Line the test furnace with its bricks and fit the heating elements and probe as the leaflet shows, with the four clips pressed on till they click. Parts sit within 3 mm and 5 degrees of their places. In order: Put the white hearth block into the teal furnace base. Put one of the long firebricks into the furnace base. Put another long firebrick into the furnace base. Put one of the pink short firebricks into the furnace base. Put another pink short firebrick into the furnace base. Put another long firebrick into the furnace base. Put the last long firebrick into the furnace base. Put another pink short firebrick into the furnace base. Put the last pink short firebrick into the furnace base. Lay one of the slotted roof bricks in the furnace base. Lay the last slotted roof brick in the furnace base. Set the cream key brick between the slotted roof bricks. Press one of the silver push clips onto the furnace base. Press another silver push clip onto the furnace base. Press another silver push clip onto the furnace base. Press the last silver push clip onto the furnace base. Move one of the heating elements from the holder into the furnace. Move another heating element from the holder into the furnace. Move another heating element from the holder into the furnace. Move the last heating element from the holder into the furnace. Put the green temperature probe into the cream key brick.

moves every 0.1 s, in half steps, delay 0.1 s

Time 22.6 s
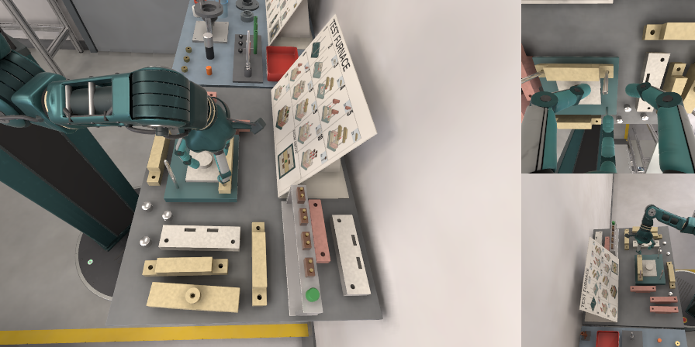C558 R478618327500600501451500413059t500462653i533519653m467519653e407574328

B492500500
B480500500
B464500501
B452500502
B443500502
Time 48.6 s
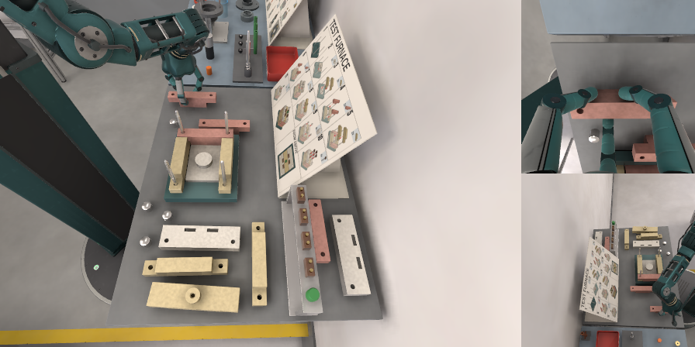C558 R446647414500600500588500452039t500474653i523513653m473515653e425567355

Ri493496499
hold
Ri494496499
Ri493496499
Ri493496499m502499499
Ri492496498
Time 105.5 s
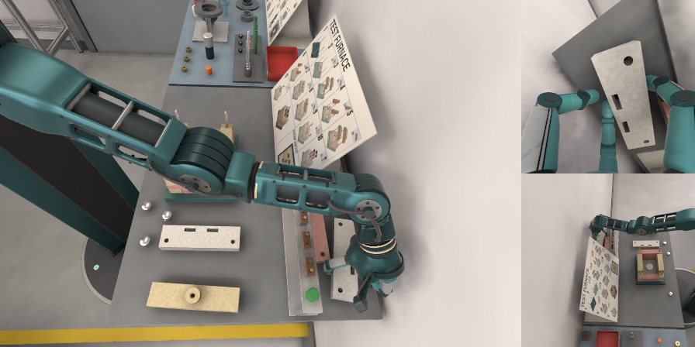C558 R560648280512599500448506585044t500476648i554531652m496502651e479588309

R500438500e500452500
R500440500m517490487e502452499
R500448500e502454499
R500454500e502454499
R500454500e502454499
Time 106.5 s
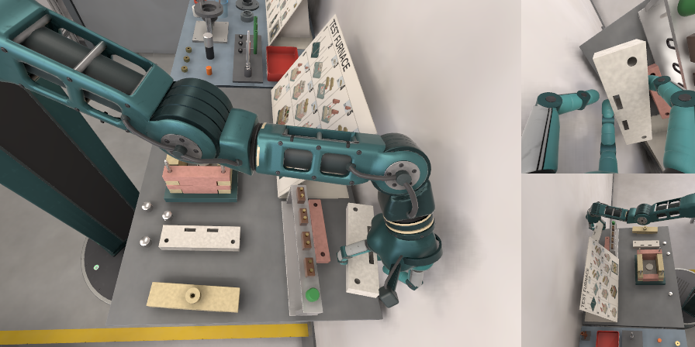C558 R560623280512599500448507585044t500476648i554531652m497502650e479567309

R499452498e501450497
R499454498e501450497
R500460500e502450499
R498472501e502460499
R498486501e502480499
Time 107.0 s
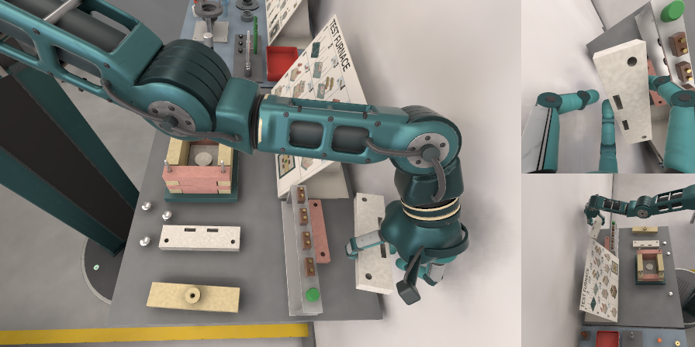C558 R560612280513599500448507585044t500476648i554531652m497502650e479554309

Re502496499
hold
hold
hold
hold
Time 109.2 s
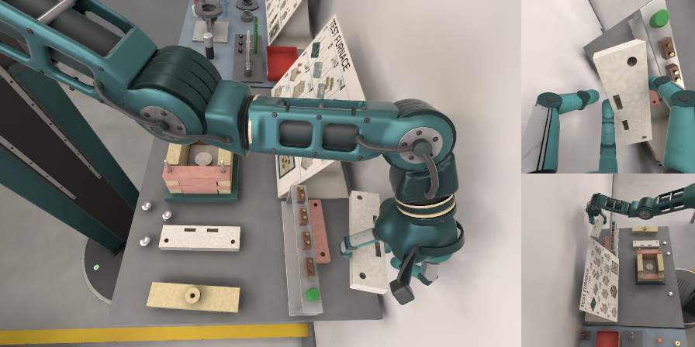C558 R555611280512599500448506585044t500476648i554531652m497502650e474560309

R384506496502500506500
R374508495503500508500
R371512494502500511500
R374520495501500513500
R399548498501500513500
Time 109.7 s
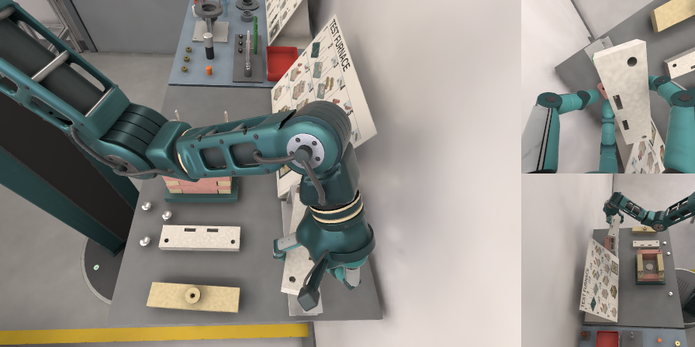C558 R522613278506600500448503586044t500476648i554531652m497502650e450586311

R442590499499500510500
R478620500500500507500
R493628500
R497610499
R498586501
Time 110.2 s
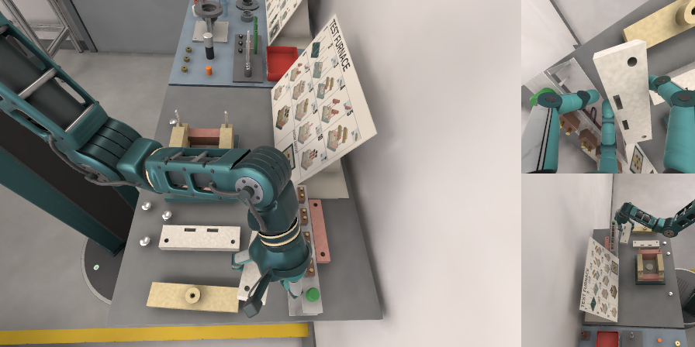C558 R511638278500600501448499585044t500476648i554531652m497502650e440592313

R500554500
R500524500
hold
hold
hold
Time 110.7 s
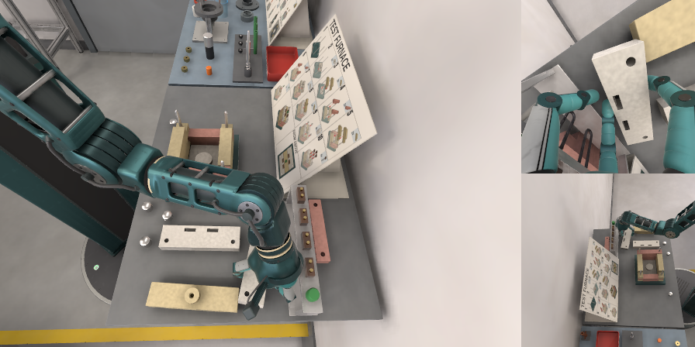C558 R511648278500600500448500586043t500476648i554531652m497502650e439593314

hold
hold
R500496500
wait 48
R507496507503500501500
R511494514
R511498521507500500500
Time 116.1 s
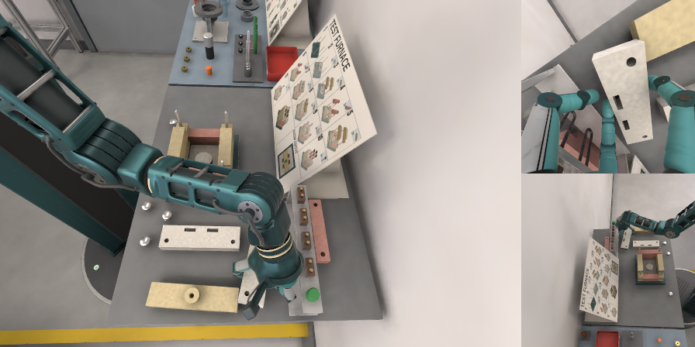C558 R511647278500600501448499586043t500476648i554531652m497502650e439592314

R503506524512500500500
R500512526516502499500
R498514523516502499500
R498516515512500500500
R499516506
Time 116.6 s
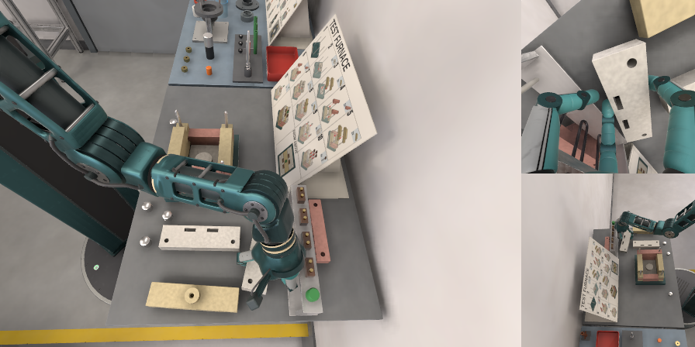C558 R512649284501599511449491585043t500476648i554531652m497502650e440592314

hold
R500504500
hold
R500500500
hold
hold
R500502500
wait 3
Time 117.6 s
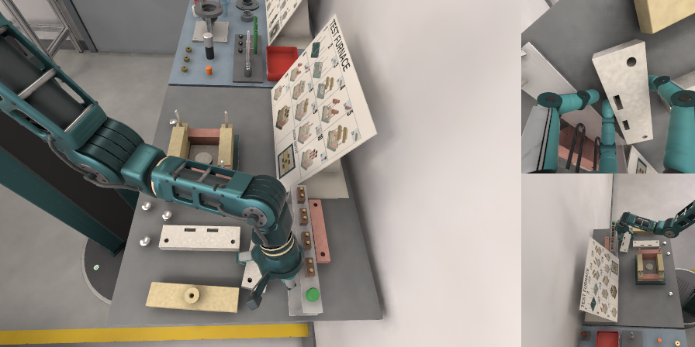C558 R512651285500599513449489585043t500476648i554531652m497502650e440592313

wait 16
Rt500496502i473484498m510494492
Rt500481505i485491500m485508503
Rt500466505i498499501m460523506
Rt500468503i504502500m455526504
Rt500468500i509505500m457525497
Rt500471498m477513496
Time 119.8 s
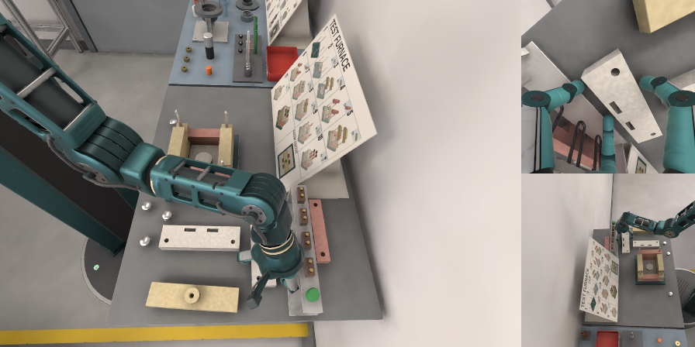C558 R512650285501599512448490585090t500451652i553531653m458524656e440592313

Rt500471498
Rt500472497
Rt500473496
Rt500474495
Rt500474495m501500500
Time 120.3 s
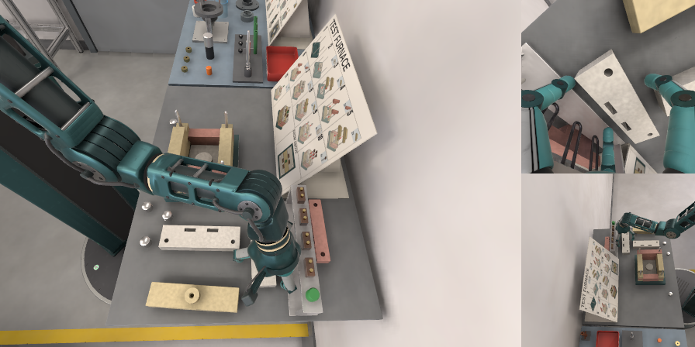C558 R511650286501599512449491586114t500438652i557533653m442533652e439592314

hold
hold
R506490494
R498468494t500477496
R500434493
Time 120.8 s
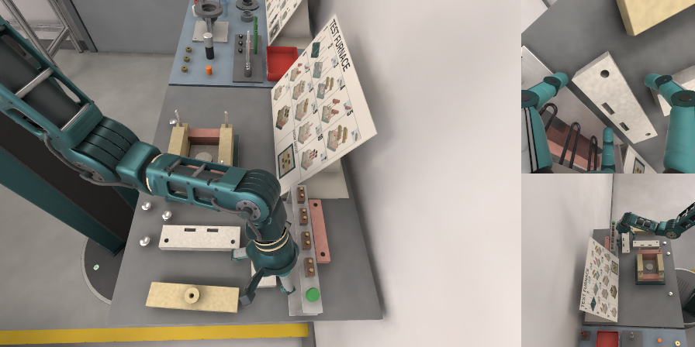C558 R509649286500599512450490586122t500425651i558533653m442533652e438593314

R492410498t500502501i503502499m497502500
R491386501t500508504i508505500m492505501
R498376504t500503504i512507500m488507501
R529382512498500501500i512507500m488507500
R562400522495500503500t500496501
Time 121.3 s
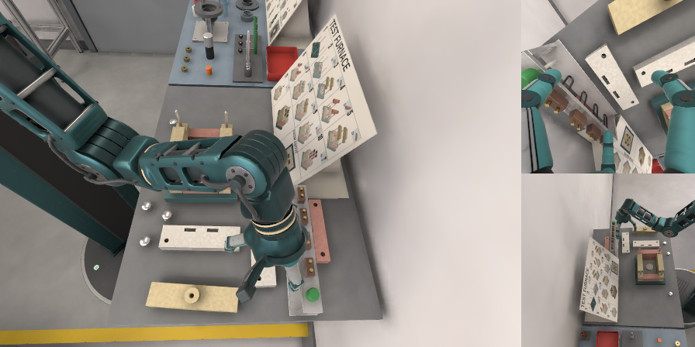C558 R511621286501599512449490585146t500418652i570541653m430541653e444590312

R591422532492500503500
R607440538492500503500
R614450541491500501500
R614452541493500500500
R608454540492500498500
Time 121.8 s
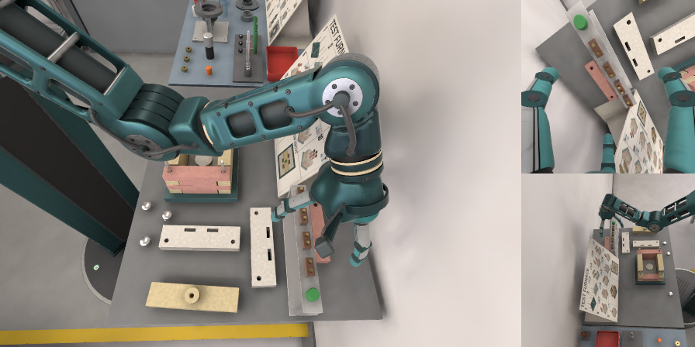C558 R534606294499600506449495586148t500416653i573542652m427542652e463576315

R604456536492500498500
R585464529493500500500
R562474522494500499500
R534486512
hold
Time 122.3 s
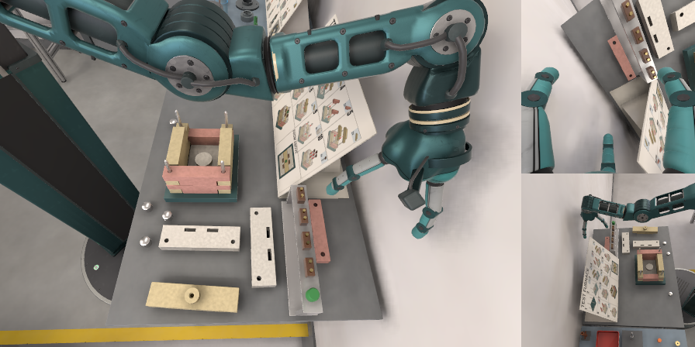C558 R555597302499600500449499586148t500416653i573542652m427542652e481550321

hold
hold
hold
hold
R500504500
R500514500e500514500
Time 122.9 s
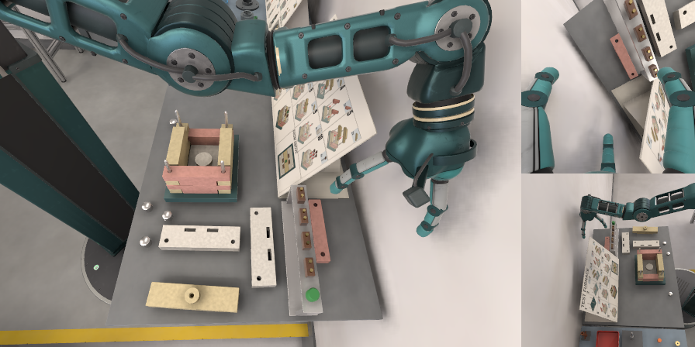C558 R556596302500600500449500586148t500416653i573542652m427542652e482549321

R500528500e500530500
R500542500e500544500
R502552499e500548500
R500560500e497552499
R499552498e497548499
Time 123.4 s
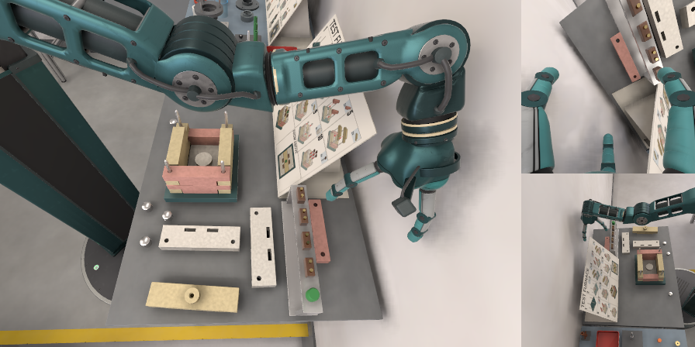C558 R556605302500600500449500586148t500416653i573542652m427542652e482556321

R500544500e500544500
R500542500e500544500
R498546501e500546500
R500542500e500544500
R500542500e500544500
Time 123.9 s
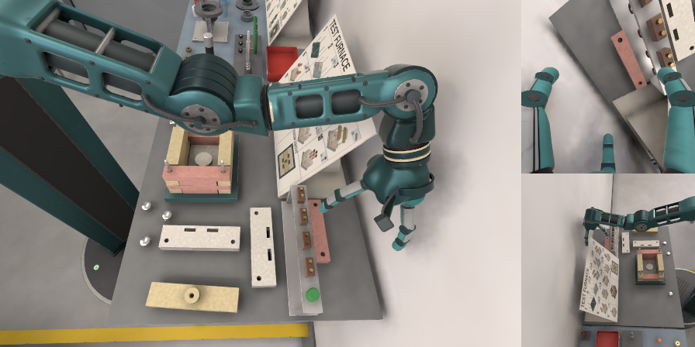C558 R556617302500600500449500586148t500416653i573542652m427542652e482568321

R500542500e500544500
R500536500e500542500
R500522500e502530499
R500506500
hold
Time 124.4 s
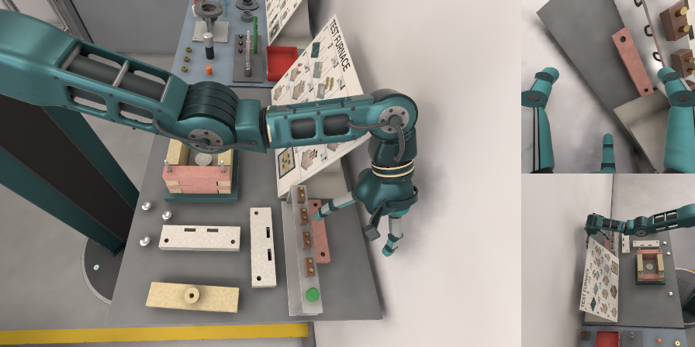C558 R556627302499600500449500586148t500416653i573542652m427542652e482579321

hold
hold
hold
R500522500
R500542500
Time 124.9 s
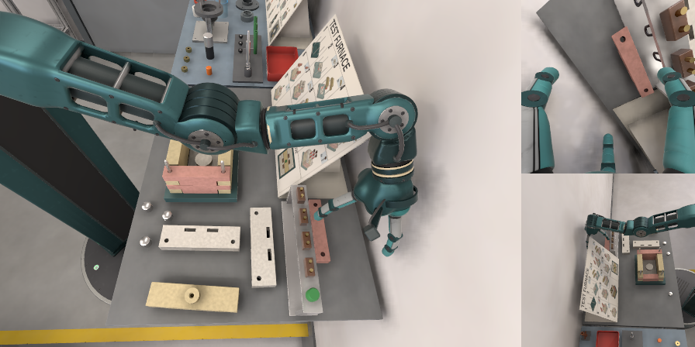C558 R556628302500600500449500586148t500416653i573542652m427542652e482579321

R497554499
R499552498
R497548499
R494538499499498498500
R493532500
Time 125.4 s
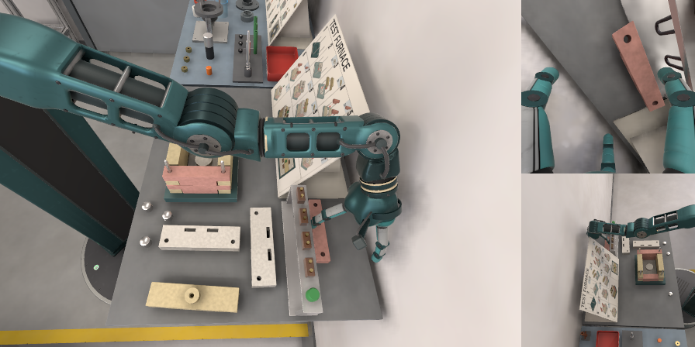C558 R555639302499600500449499586148t500416653i573542652m427542652e481581321

R490530499
R490530499
R490530499
hold
R497506499
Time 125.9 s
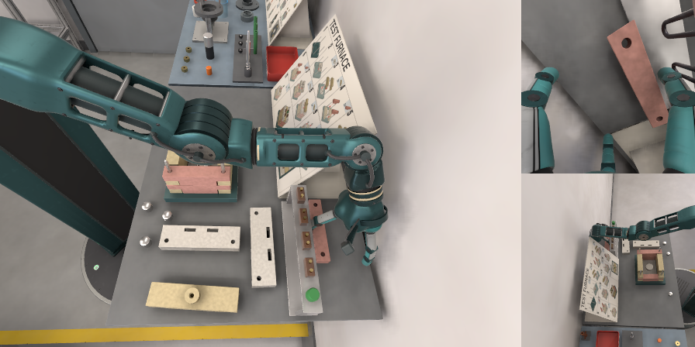C558 R553647302500600500448500585148t500416653i573542652m427542652e478587321

R500500500
Rt500503500i498499500m503498500
Rt500505500i496497500m505497500
Rt500505500
Rt500504500i496498500m504498500
Ri496498500m504498500
Rt500502500i496498500m504498500
Rt500502500i496498500m504498500
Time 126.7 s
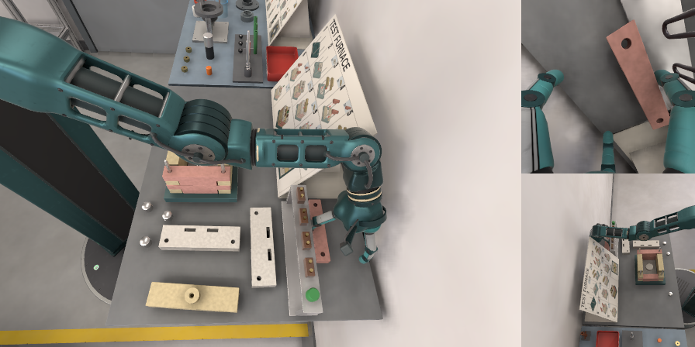C558 R553647302500600500448500585136t500423653i566538653m435538653e478587321

Rt500503500i496498500m504498500
Rt500503500i496498500m504498500
Rt500503500i496498500m504498500
Rt500503500i496498500m504498500
Rt500503500i496498500m504498500
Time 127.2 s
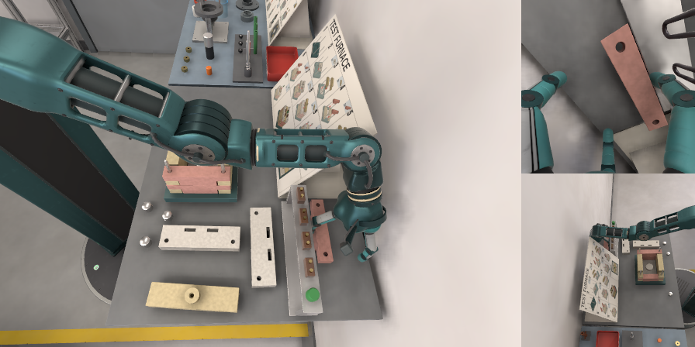C558 R553647302500600500448500585126t500427653i561535653m440535653e478587321

Rt500503500i496498500m504498500
Rt500503500i496498500m504498500
Rt500504499i496498500m504498500
Rt500504499i496497500m504498500
Rt500504500i496497500m504498500
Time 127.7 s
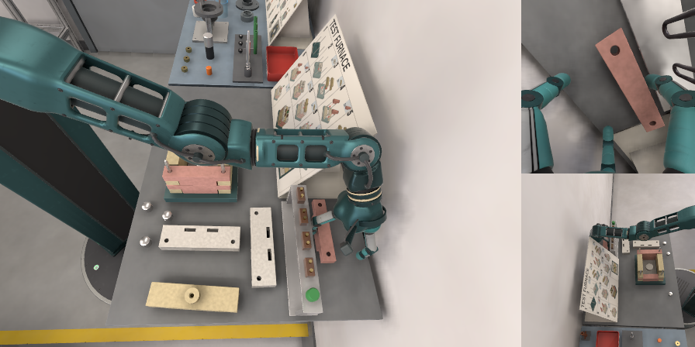C558 R553647302500600500448500585114t500433653i556533652m446531653e478587321

Rt500504500i495497500m504498500
Rt500504500i495497500m504498500
Rt500504500i495497500m504498500
Rt500504500i495497500m504498500
Rt500504500i495497500m504498500
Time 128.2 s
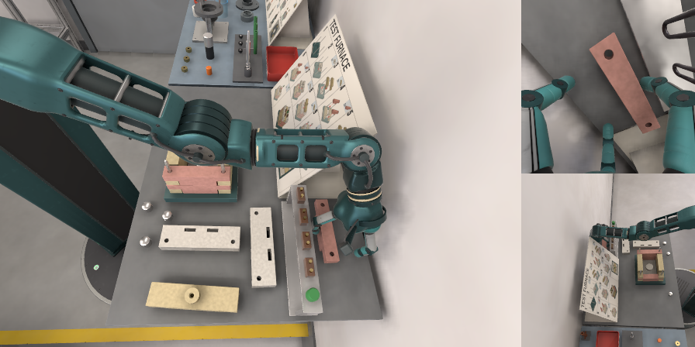C558 R553647302500600500448500585100t500439652i550529652m451528653e478587321

Rt500504500i496497500m504498500
Rt500504500i496497500m504498500
Rt500503500i496497500m504498500
Rt500504500i496497500m504498500
Rt500505500i496497500m504497500
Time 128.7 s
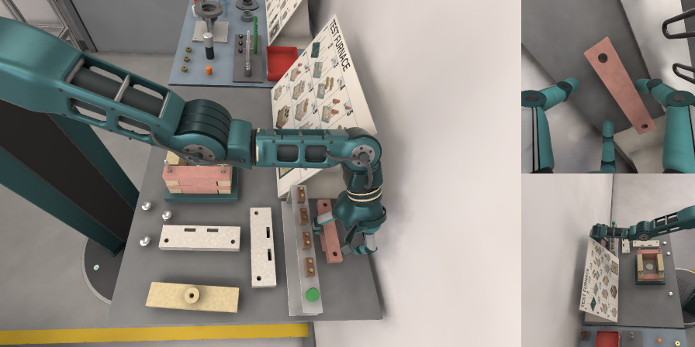C558 R553647302500600500448500585086t500446652i544525652m457525653e478587321

Rt500505500i496498500m504497500
Rt500505500i496498500m504497500
Rt500505500i496497500m504497500
Rt500505500i496497500m504497500
Rt500505500i496497500m504497500
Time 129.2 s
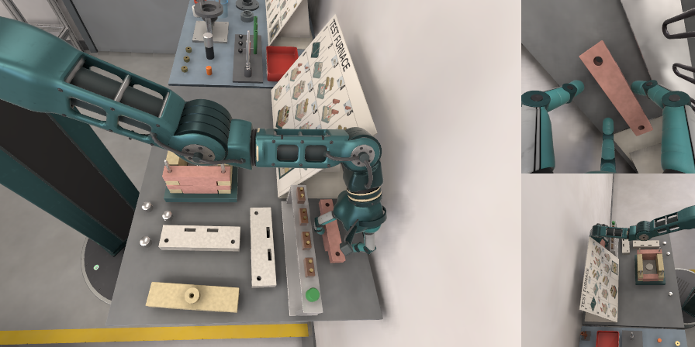C558 R553647302500600500448500585072t500454652i539522653m464521653e478587321

Rt500505500i495497500m505497500
Rt500505500m505497500
Rt500505500i495497500m505497500
Rt500505500i495497500m505497500
Rt500505500i495497500m505497500
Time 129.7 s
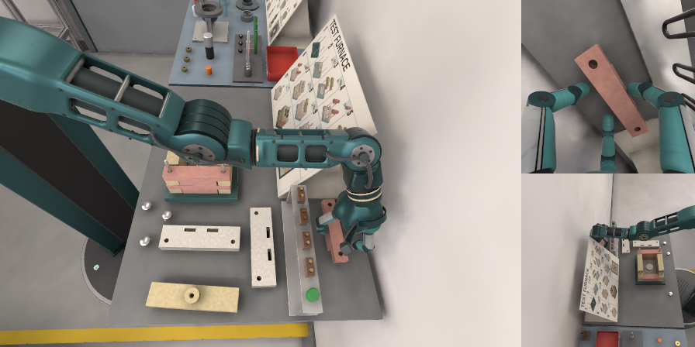C558 R553647302500600500448500585059t500461652i533519653m470517653e478587321

Rt500505500i495497500m505497500
Rt500505500i495497500m505497500
Rt500505500i495497500m505497500
Rt500505500i495497500m505497500
Rt500505500i499499499m501500500
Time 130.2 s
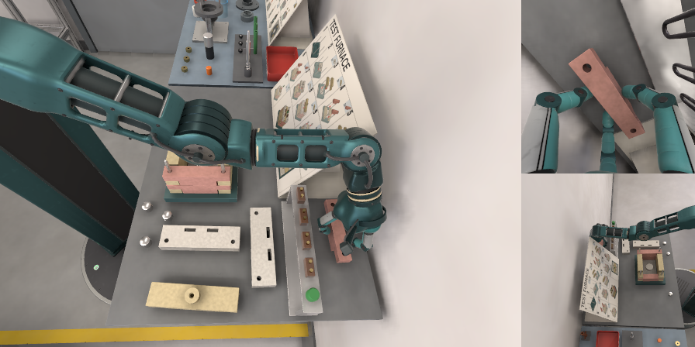C558 R553647302500600500448500585043t500469652i527516653m477513653e478587321

Rt500505500
Rt500505500
Rt500506500
Rt500506500i499499500
Rt500506500
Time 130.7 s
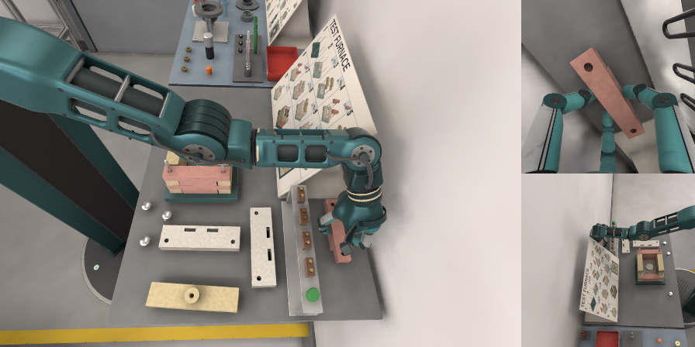C558 R553647302500600500448500585038t500476653i528516653m478513653e478587321

Rt500507499
Rt500503499i498499499m501499499
Rt500506497i491495497m507496497
Rt500510495i485492494m512493494
Rt500513494i481489492m515492493
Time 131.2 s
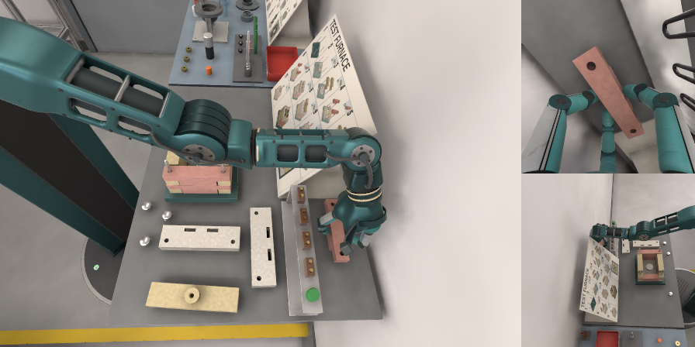C558 R553647302500600500448500585035t500480653i528516653m480512652e478587321

Ri482490493
Rt500507497i487492495m505497498
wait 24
R500496500
R500490500e500490500
R500478500e500478500
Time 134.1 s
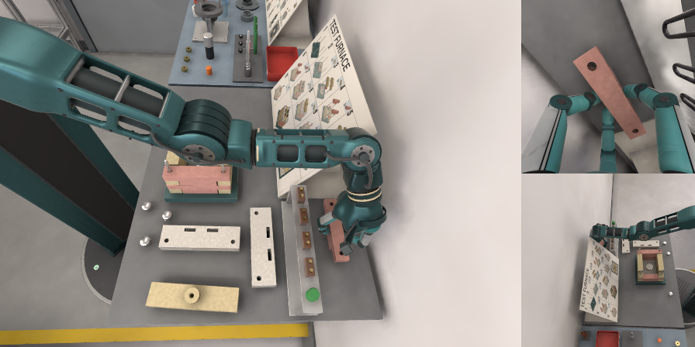C558 R553647302500600500448500585029t500483652i529517653m485509650e478587321

R500466500e500464500
R498454501e500460500
R498444501t500507496i485491494m506496497e500458500
R498446501t500509496i483490494m508496497e500458500
R500454500i482490493m508495496e500456500
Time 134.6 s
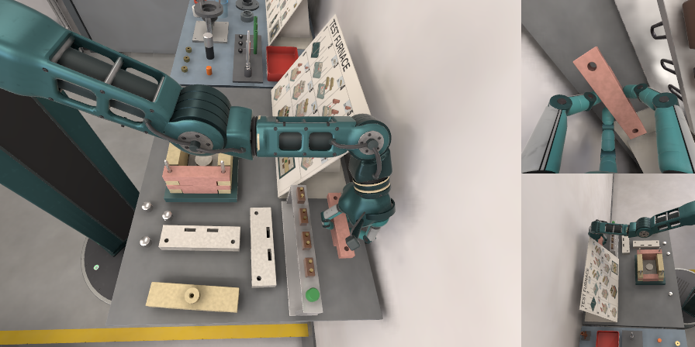C558 R553636302500600500448500586028t500483651i529517653m485509650e478577321

R499458498t500509496m509495496e500456500
R499456498t500509496e500454500
R500450500e500454500
R500454500e502454499
R500454500e500456500
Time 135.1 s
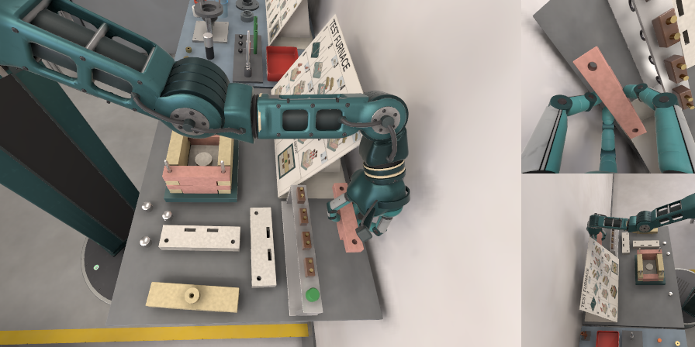C558 R553626302500600500448500585027t500484651i529517653m486508650e478568321

R500458500e500456500
R500456500e500456500
R500456500e500456500
R500456500e500458500
R500458500e500460500
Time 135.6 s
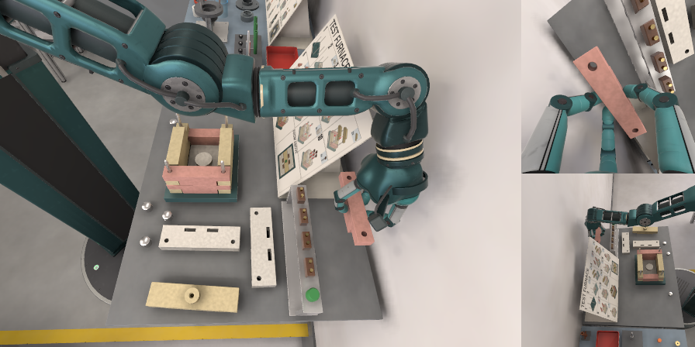C558 R553613302500600500448500585027t500484651i529517653m486508650e478554321

R500460500e500460500
R500460500e500460500
R499462498e499460498
R499460498e499460498
R498464501e500458500
